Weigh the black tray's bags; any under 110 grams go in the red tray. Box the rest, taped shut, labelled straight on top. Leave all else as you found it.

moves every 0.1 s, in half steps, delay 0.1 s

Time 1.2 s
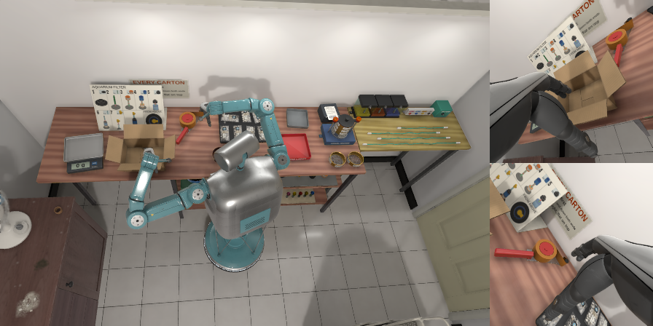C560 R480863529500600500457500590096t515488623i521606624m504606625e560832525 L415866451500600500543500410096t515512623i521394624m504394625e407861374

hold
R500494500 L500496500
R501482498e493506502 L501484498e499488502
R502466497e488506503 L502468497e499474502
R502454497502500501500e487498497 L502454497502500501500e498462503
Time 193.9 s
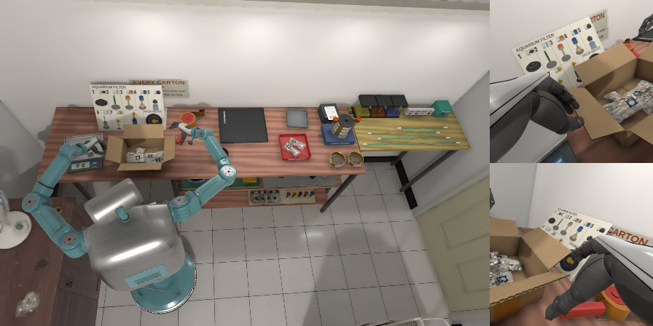C560 R436893514443582496444465575096t515488623i521606624m504606626e513867437 L338888479543590506499508400014t515469624i521440625m504439625e291863387

L450556548503508467500t500499500i500501500m499500500
L464564556502508471500t500497500i500501500m500501500
L478556548503506477500t500497500i500501500m500501500
L486540535502502484500t500501500i500498500m500499500
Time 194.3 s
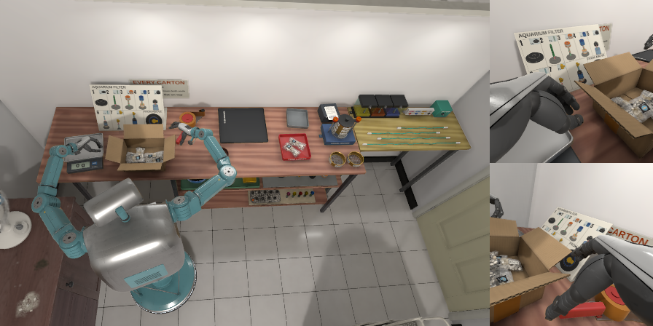C560 R436894514443582496444465575096t515488623i521606624m504606626e513867437 L329899488563578505495510401009t515466624i521442625m504440625e296873390

L492522517t500502501i500497501
hold
L499500502502500501500
hold
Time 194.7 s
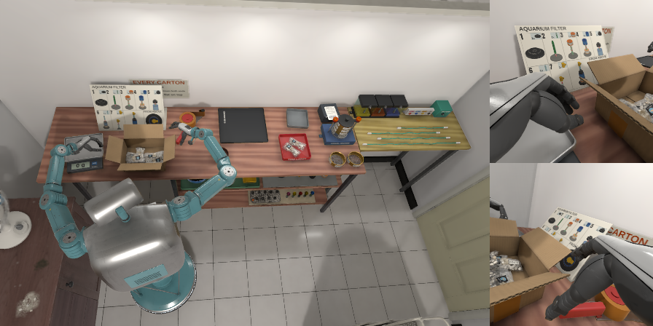C560 R436893514443582496444465575096t515488623i521606624m504606626e513867437 L328902492567574505495512401012t515467624i521439626m504439625e302875395

hold
hold
R485504496500502500500 L519500502500502500500
R472510494 L539500502
R466512491500502500500 L550500504
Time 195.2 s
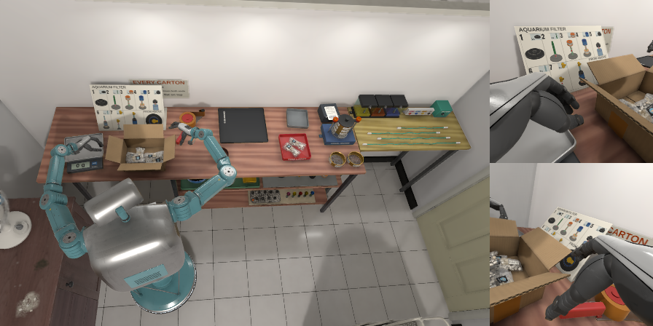C560 R435894514443582496444465575096t515488623i521606624m504606626e513867437 L329902492567574505494512401012t515467625i521439626m504439625e303875395

R466506491 L548496504
R461480492506496495500e490486513 L543476503
R455456493510492490500 L539456502
R446450491514490488500 L539450502e497472508
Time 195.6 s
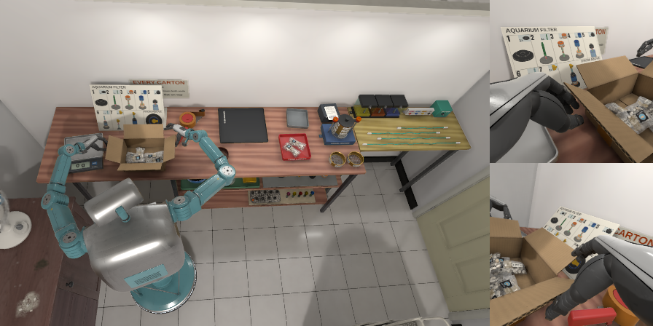C560 R427894512444583497443464574096t515488623i521606624m504606626e511867439 L339901493567574505494512401012t515467625i521439626m504439625e303876395

R440458489515488487500t501500500 L544458502
R437470489514488485500 L552468502
R436482488512488484500 L556478503
R433492488512486484500t502501501 L559488503500502500500
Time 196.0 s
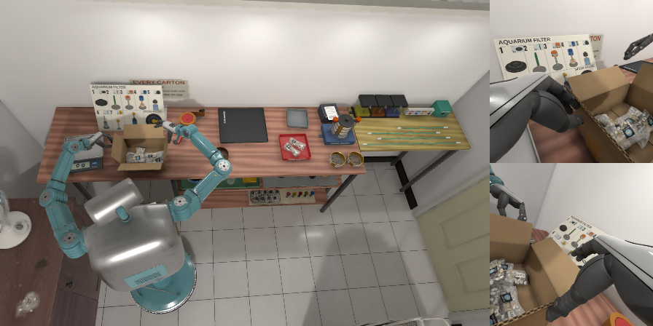C560 R416885510453588502434463565096t514487623i521606624m504606626e505864444 L348892493567574505494512401012t515467625i521439626m504439625e304871397

R434502487512484481500t503502501 L557498501
R439514488512480479500 L553508501
R443518489510480477500 L545516497i501500500
R456518491507484485500t503503501 L535518497
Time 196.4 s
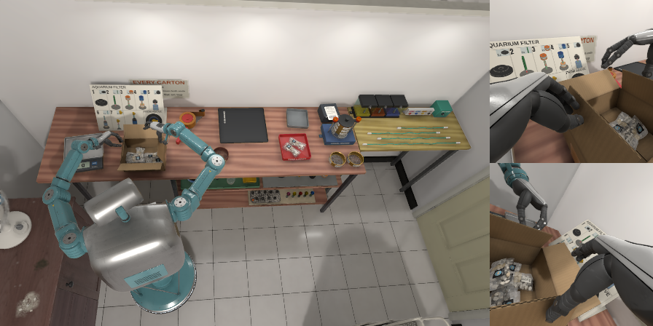C560 R402886507465593505422468553096t514486622i521606624m504606626e495863451 L360891494567575504493512401012t515467625i521440625m504439625e307871399

R471514492505488494500t503503501 L525518497
R485508496503492500500 L516512499
Rt503505502
L501502498i500499500
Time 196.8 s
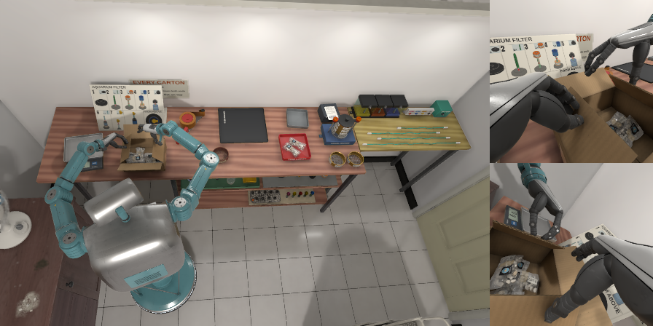C560 R396889506471596505415472544096t515486622i521606624m504606626e488863454 L365894494567574504493512401012t515467625i522440625m504439625e308873400

hold
Rt503506502
hold
R494504501500500500500 L502506501
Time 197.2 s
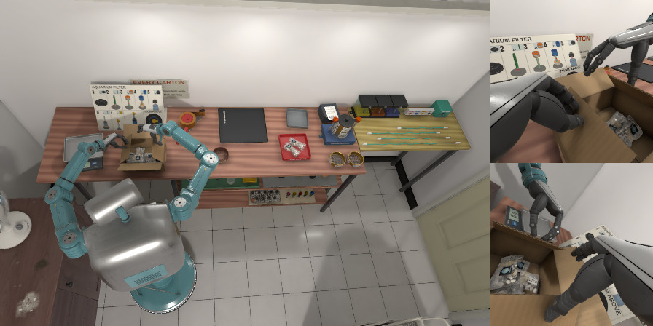C560 R396889506471596505414472543096t515486623i521606624m504606626e488863454 L365894493567574504493512401012t515467625i521440625m504439625e308873400

R487510500501494496500 L507510501500498500500
R480516500502490491500 L511518499
R476522499504488488500t501505502 L515524497
R472528496505486486500 L516530495
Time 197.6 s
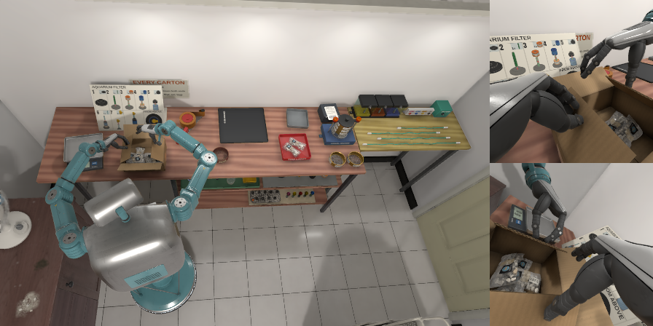C560 R394890506475597505411475539096t517487623i521606624m504606626e485863455 L367895493567574505494512401012t516466624i522439625m504439625e309874399

R472534494505484484500t500506502 L515532494
R474538495505484481500t499507502e461496511 L512530494e500508497
R478542496505482481500e461496511 L508526493m500501501
R484540495504484482500t499505502 L504520495
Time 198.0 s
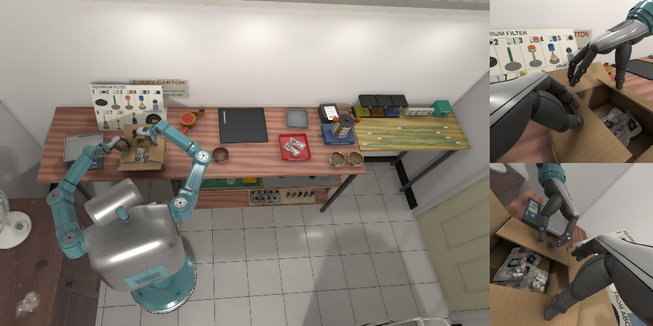C560 R389896504484599506406483530096t517487623i521606624m504606626e477863457 L369900493567574505494512401012t515466625i522439625m504439625e309876399

R487538497501488486500t498504501 L503516500m500502501
R491530498501494488500
R496524499502498491500 Lm500501500
R499514502t498503501
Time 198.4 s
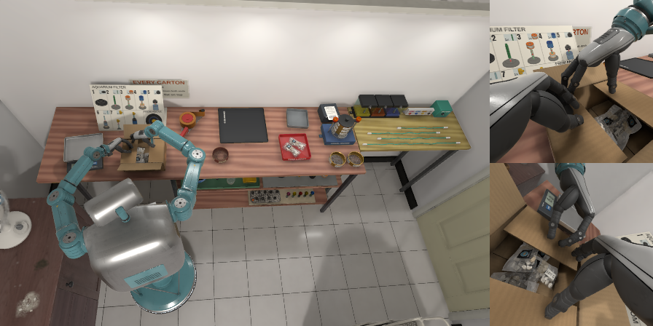C560 R386904503498600507402496519096t516490624i521606624m504606626e470863458 L370903492567574505494512401012t515467625i522439625m504440626e309877399

Rt499502501 L500504500
R502506501500500500500t499501500
Rm500501499
Rt499501500 Lm500500499
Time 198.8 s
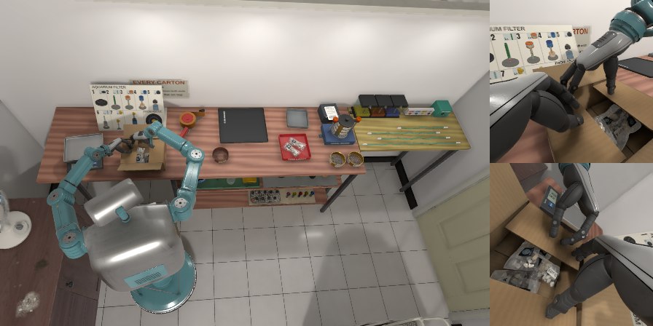C560 R386906503500600507402498519096t515490624i521606624m504606626e470863459 L370903492567574505494512401012t515467625i522439625m504440626e309878399

Rt499500500
hold
Rt499500500m499501500
L499500502
Rt499500500m499501501
Rm500501501 L499500502m500499501
Rt499499499
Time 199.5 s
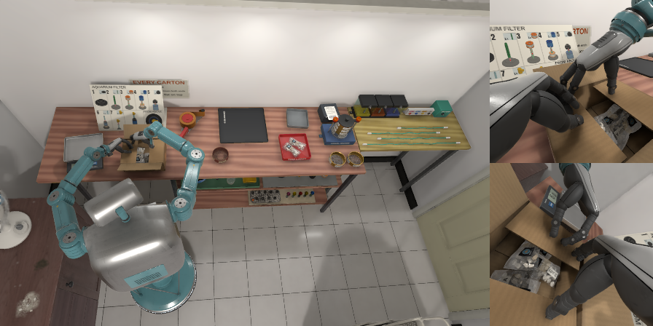C560 R386906503500600507402498519096t515489623i521606624m504606625e470863459 L370903492567574505494512401012t515467625i522439625m504440625e309878399

hold
L500498500
L500482497
L500464490t500503500i500498500m500498500
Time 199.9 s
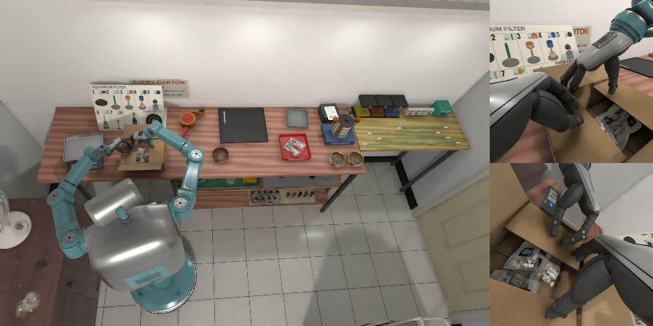C560 R386906503499600507402498519096t515488623i521606624m504606626e470863459 L370903492567574505494512401012t515467625i522439625m504439626e309878399

Rt500501500 L503454480501504506500t500507500i500493500m500494500
L508456471501510511500
Rt500502500m500502499 L509470466504516518500
Rt500503500 L509484462504522524500m500498500
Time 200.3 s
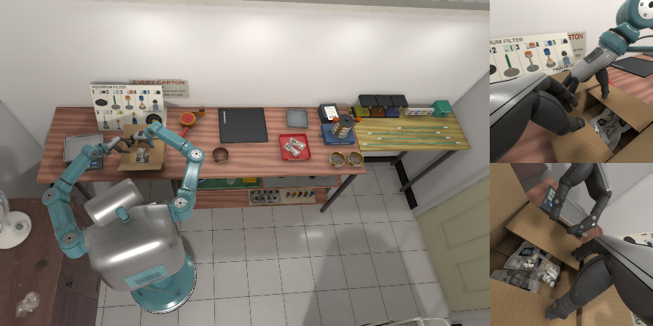C560 R386906503499600507402498519096t515488622i521606624m504606626e470863459 L371894487562578503489513401024t515473625i522433625m504434626e306873398

Rt500504501 L512492459505526526500
Rt500504501 L513494457506526528500
R499504502 L513494457506524528500
L513494457506524528500
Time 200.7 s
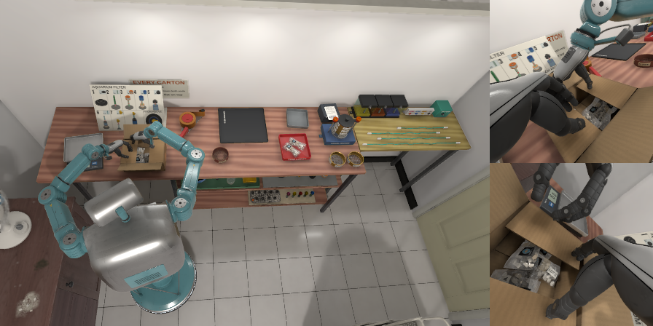C560 R386906503500600507402498519096t515490622i521606624m504607625e470863459 L373893478546589497469513406026t515473625i522432625m504433626e303868398

L513496457505526526500e496470502
L513498457505526526500
Rm500500501 L513496457508524526500
L513498457510524526500
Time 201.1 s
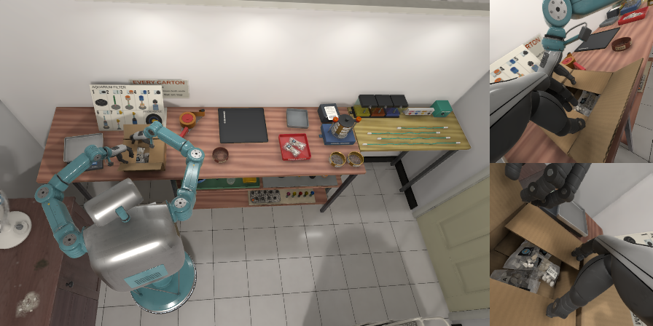C560 R386906503500600507402498519096t515491623i521606624m504607625e470863459 L375892469529596495453509412026t515473625i522432625m504433626e302863398

L513498457513524523500
Rt501502500 L513498454516524522500
L513498454517524521500
L513498454517524521500
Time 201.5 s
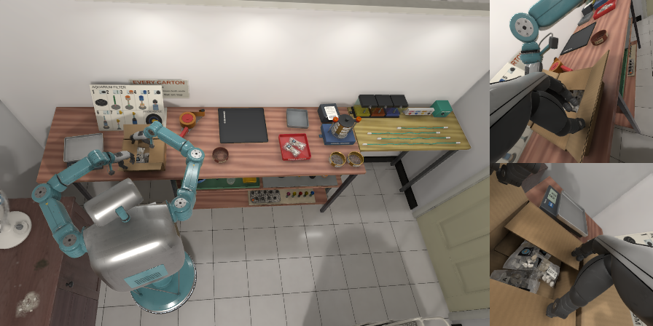C560 R386906504499600507402498519096t515491623i521606624m504606626e470863459 L377891459509600502435507425026t515473624i522432625m504433626e301859397

Rm499500500 L513502454517524521500t500501500
L512502451518526522500
L511502453518526522500e495480496
L512504456517524521500
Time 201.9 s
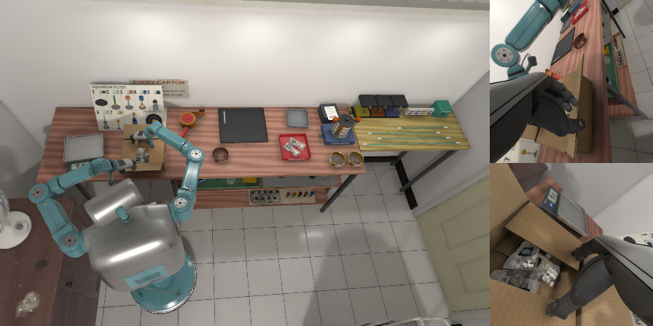C560 R386906503499600507402498519096t516492622i521606624m504606626e470863459 L379891449494599516421505439026t515474624i521432625m504433626e299857396

L509516462514520518500
L509528469511516516500
L505548484505510509500
L500556503
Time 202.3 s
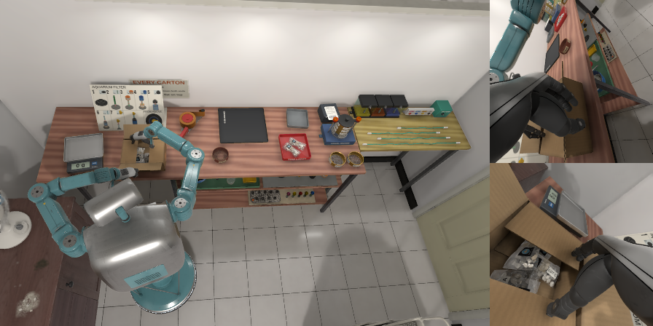C560 R386906503500600507402498519096t516492622i521606624m504606625e469863459 L381896442485595527413500451026t515474624i521432625m504433626e299855395

L496528528498500499500
L497490546497500498500
L498460552495500496500
L496450550494500495500
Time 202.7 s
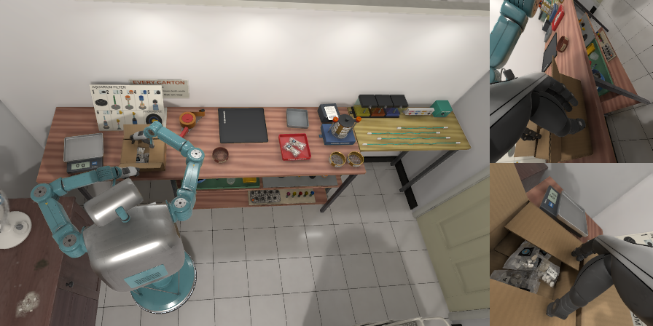C560 R386906503500600507402498519096t515492622i521606624m504606625e470863459 L381900447485595526413500451026t515474624i521432625m504433626e300858396

L495452555492500497500
Rm500500499 L495460562492500497500
L494472569494498495500
L495484572494498495500
